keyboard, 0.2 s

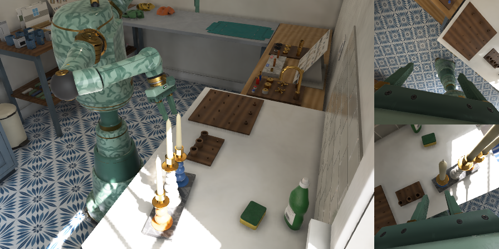R -60 634 944, 31 92 -23, -59 0 -81, 40. L 54 452 1709, 2 100 0, 2 0 -100, 110. Base. Camera 945, 0 59 81, 100 -1 0

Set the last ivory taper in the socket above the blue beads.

R> d4 r4 w39
